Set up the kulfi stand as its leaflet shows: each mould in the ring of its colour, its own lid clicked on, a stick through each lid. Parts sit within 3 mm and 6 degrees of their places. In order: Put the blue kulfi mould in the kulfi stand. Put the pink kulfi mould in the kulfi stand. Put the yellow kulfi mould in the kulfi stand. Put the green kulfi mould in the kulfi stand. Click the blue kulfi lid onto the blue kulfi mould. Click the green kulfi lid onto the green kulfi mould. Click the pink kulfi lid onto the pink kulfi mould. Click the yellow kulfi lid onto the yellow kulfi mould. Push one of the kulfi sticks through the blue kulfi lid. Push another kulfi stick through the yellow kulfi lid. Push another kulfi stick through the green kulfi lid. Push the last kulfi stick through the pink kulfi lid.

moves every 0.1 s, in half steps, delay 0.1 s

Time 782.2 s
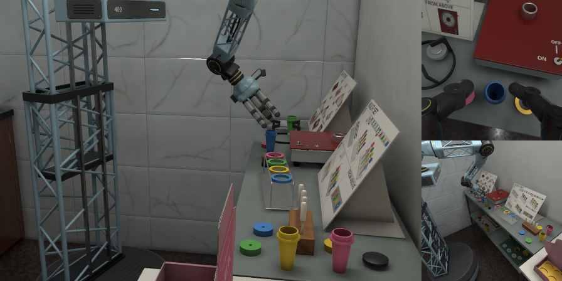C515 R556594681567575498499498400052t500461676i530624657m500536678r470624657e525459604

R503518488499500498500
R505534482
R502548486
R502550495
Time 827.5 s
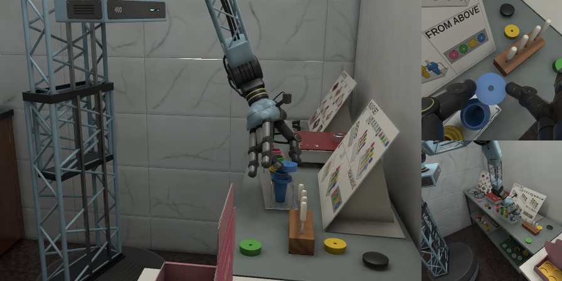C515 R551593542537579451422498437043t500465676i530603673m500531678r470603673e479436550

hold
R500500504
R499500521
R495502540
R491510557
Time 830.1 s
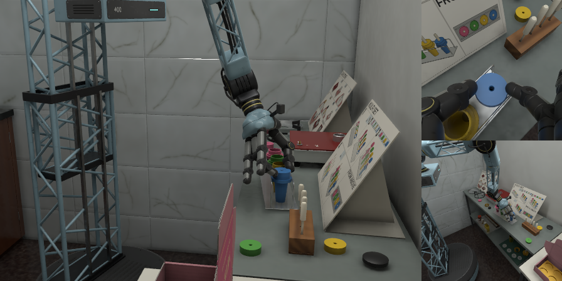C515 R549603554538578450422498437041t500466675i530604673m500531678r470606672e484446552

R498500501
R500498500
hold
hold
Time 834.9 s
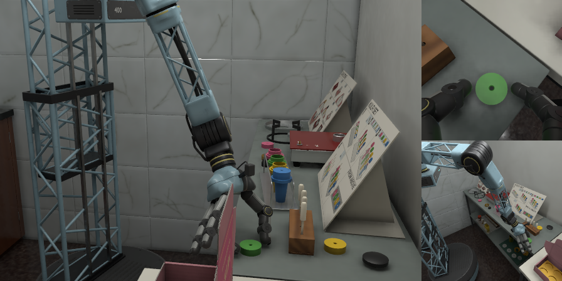C515 R523624489530578445414497449058t500458676i530624657m500539678r470624657e455465535

Rt500505500m500495500
Rt500505500m500495500
Rt500505500m500495500
Rt500505500m500495500
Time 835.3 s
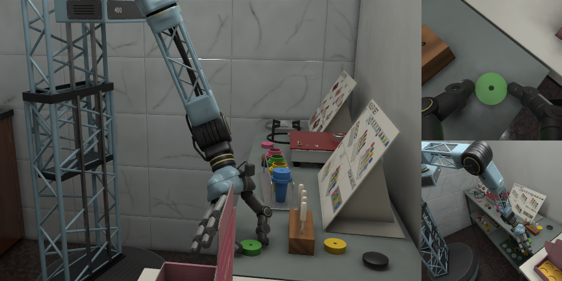C515 R523624489530578445414497449047t500464676i530624657m500533678r470624657e455465535

Rt500501500m500497499
Rt500504499i500496504m500493498r500496504
Rt500505498i500493506m500490497r500493506
R500488500i500493506m500491498r500493506
R500468500t500506499i500492506m500491498r500492506
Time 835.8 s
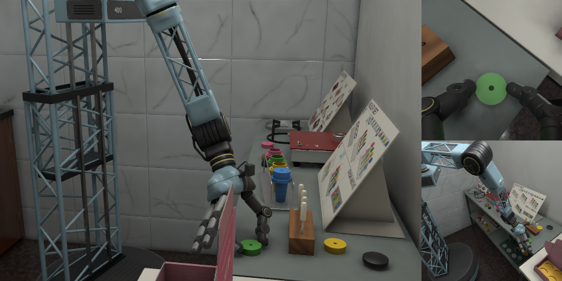C515 R523624489530578445414497449044t500465676i530621660m500532678r470621660e455465535

R503438505500498500500i500492506r500492506
R507412514i500492506r500492506
R514402533500496500500i500492505m500491498r500492505
R520410557i500492505r500492505
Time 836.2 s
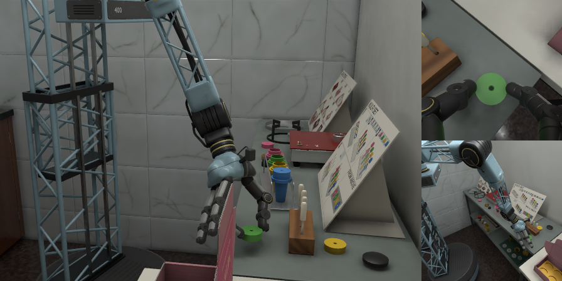C515 R523613490531577445415497448044t500465676i530612667m500532678r470612667e455454535

R528428578500496500500i500492505r500494504
R535450594502496499500i500492505r500493504
R538468604502496499500r500496502
R540480607500496500500
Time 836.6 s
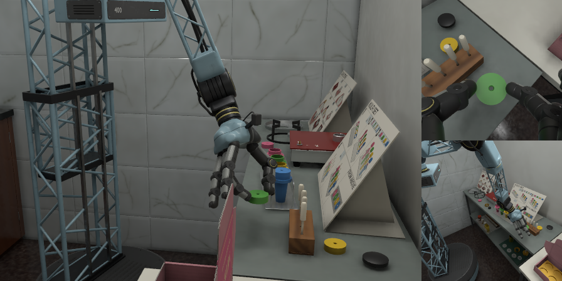C515 R528597505533577446416498446044t500465676i530602673m500532678r470603673e458438538

R540486609500496500500i500499500r500498501e547490524
R540488607500496500500e547496524
R537488606500496500500e548498526
R538488608500496500500i500498501r500498501e551498529
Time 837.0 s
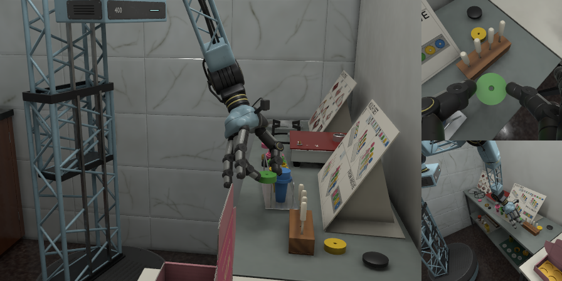C515 R536594527535577447418498443044t500465676i530599675m500532678r470600675e467435543

R539488610500496500500e555502532
R540488609500496500500e556500533
R538490608500496500500e557502537
R538492608501496502500e559506541
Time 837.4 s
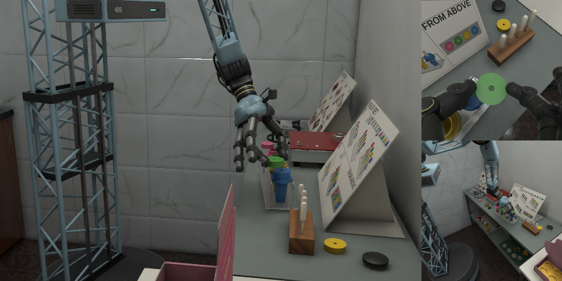C515 R543591549536577448419498441044t500465676i530597676m500532678r470598675e478435550

R538494604500496500500
R534502595
R524512575500498500500
R515518546
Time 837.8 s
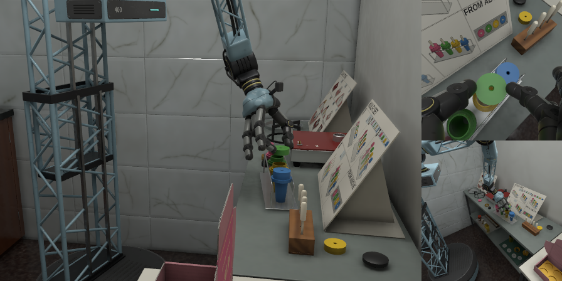C515 R551590571538577449421498439044t500465676i530597676m500532678r470598675e489437558

R508516521
hold
R501502502
hold
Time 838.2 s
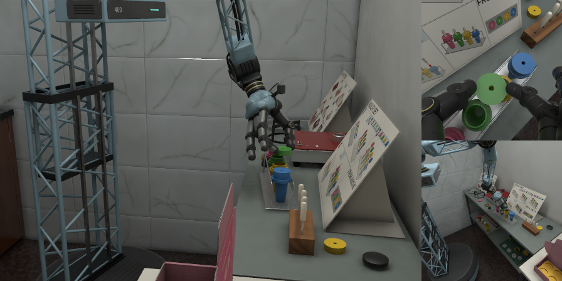C515 R553593577538577449421498439044t500465676i530597676m500532678r470598675e494441561

hold
R497502521
R494504543
R492510559
R493514556
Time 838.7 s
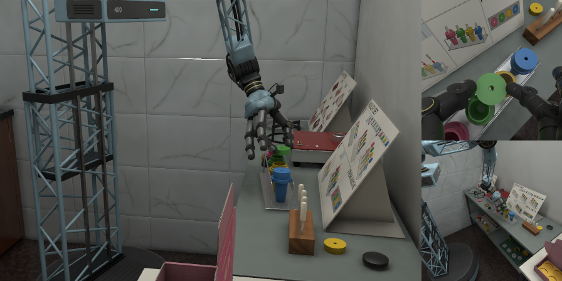C515 R552593581538578449421498438044t500465676i530597676m500532678r470598675e495442562

R494520538
R498522519
R500520504
R500518500
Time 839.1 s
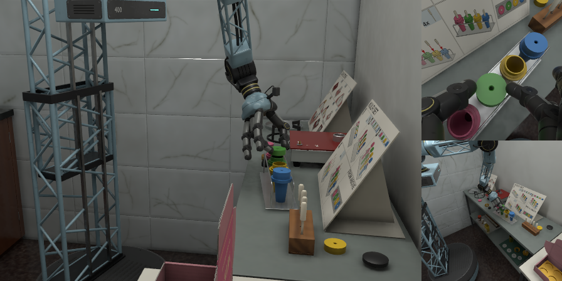C515 R551597589538577449421498438044t500465676i530597676m500532678r470598675e500447566

R498518501
R498516501
R500510500
hold
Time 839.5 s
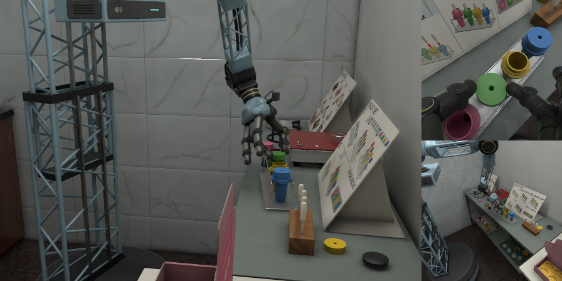C515 R551601589538577449421498439043t500465676i530597676m500532678r470598675e500451566

hold
hold
R500502500t500511497i500502499m500484496r500501499
R500506500t500517495i500502498m500474492r500502499
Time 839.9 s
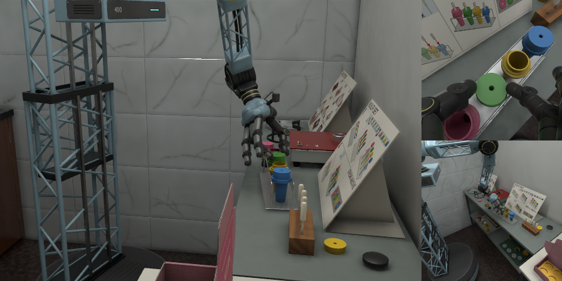C515 R551601589538577449421498438043t500465676i530597676m500532678r470598675e500451566

R500510500t500519494i500500499m500471490r500500499
R500512500t500519494i500498500m500470490r500498500
R500516500i500498501r500497501
R500518500r500498501
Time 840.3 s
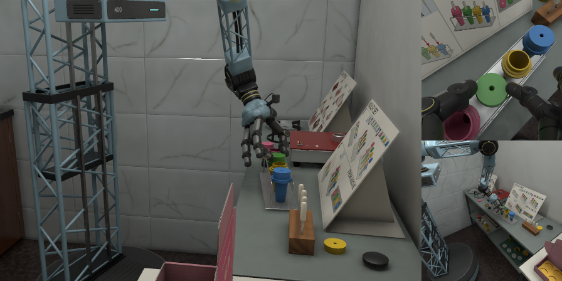C515 R551602589538577449421498439042t500467675i530597675m500531678r470597675e501452566

Ri500499501r500498501
hold
R498506501
R498498501
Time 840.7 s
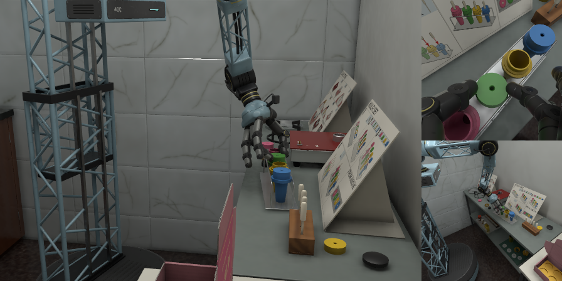C515 R551603589538577449421498439042t500467675i530596676m500532678r470595676e501453566

R500496500
hold
hold
hold
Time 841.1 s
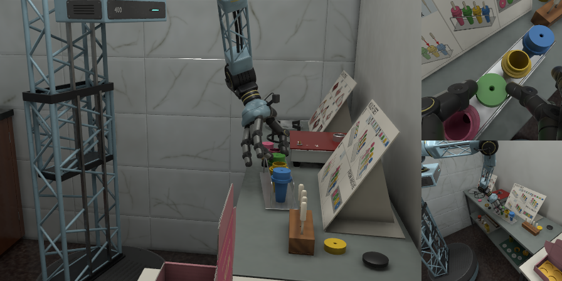C515 R551602589538577449421498439041t500467675i530595676m500531678r470595676e501452566

R500500500500498500500t500509498m500484496
Rt500499500m500499500
Rm500501500
R500500500500498500500
Rt500499500
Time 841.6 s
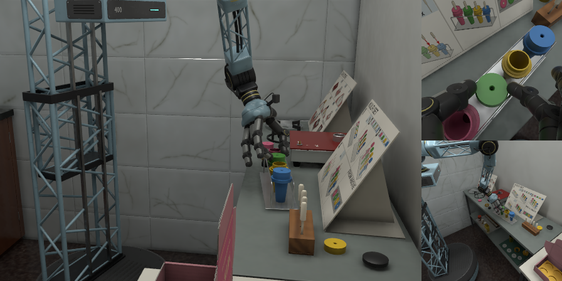C515 R551602589538577449422498438045t500465675i530595676m500534678r470595676e501451566

R500498500m500500499
R500480500t500495500i500502499m500504500r500502499e489488490
R501462506500498500500t500492500i500515492m500508500r500514492e491472495
R500454533500494500500t500493500i500517491m500507500r500517491
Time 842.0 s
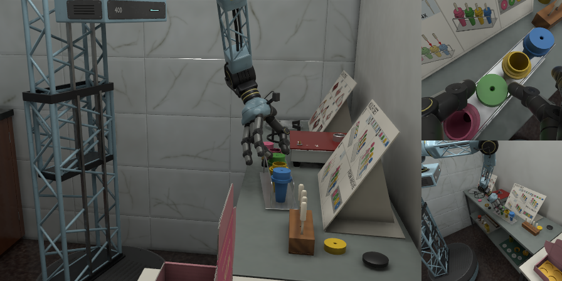C515 R551599589538577450422497437050t500463675i530596676m500536678r470596675e500451566

R506460568503490501500i500516490m500503500r500516490
R507478594501488502500i500515489r500514491
R507494603501486502500t500499501i500512490r500512491
R505504608501484502500i500509493r500509493
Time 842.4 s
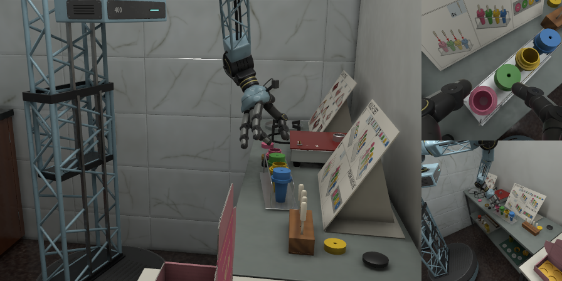C515 R552593604541578453427497432060t500457675i530618663m500541678r470618663e503445570

R507506609501482502500
R507508609501480502500i500502498
R507508609501480502500r500501499
R505508608503480501500i500501499r500501499e537526555
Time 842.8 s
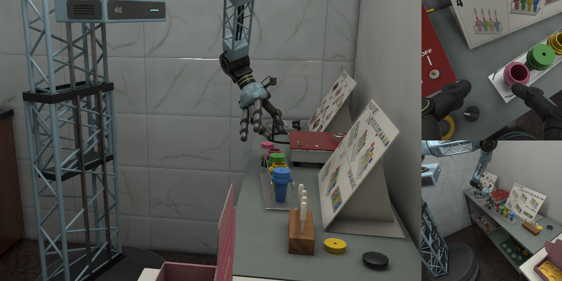C515 R553594626546579459437497423061t500457676i530623658m500541678r470624658e513448581

R506506608503480501500i500504496e535524556
R506508608501480502500e535520556
R507506609501478502500
R505510608504478503500i500503498
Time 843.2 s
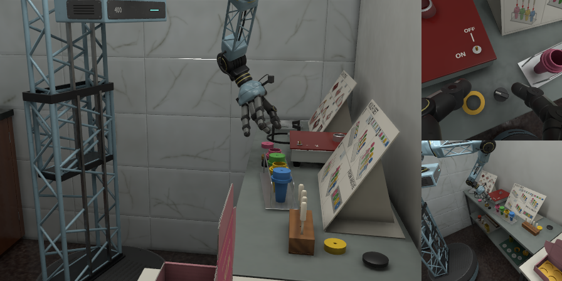C515 R554596649550580467448497414061t500457676i530622659m500541678r470624657e520453594

R506506606504480503500
R506506606503482501500
R507508609501482502500
R506510608501482502500e524524570
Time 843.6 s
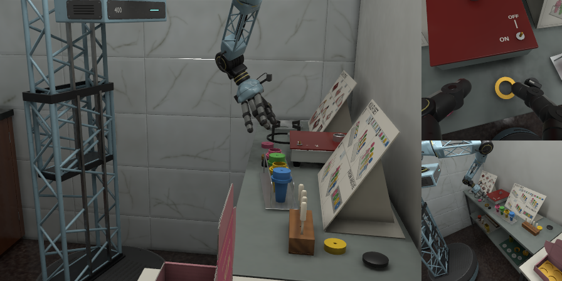C515 R556597671553581475461497408061t500457676i530624657m500541678r470624657e527457608

R507512605501482502500e521524563
R507516594503486501500
R504522580503488501500
R503524554
